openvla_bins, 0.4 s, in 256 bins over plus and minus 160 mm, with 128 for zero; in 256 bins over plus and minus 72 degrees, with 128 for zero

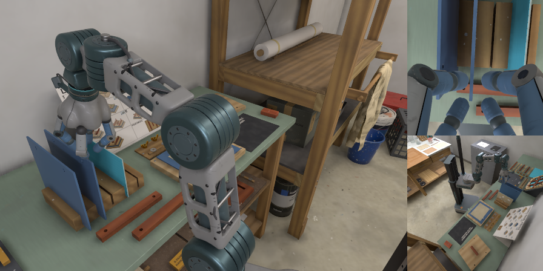R -292 26 701, -24 72 65, 96 8 26, 29, tips 0 -24 157, 24 0 157, 0 24 157, -24 0 157. Base. Camera 666, 2 -84 -54

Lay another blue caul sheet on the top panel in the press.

128 128 128 128 128 128 47 128 128 128 128 128 128 128 128 128 128 128 128 185 127 124
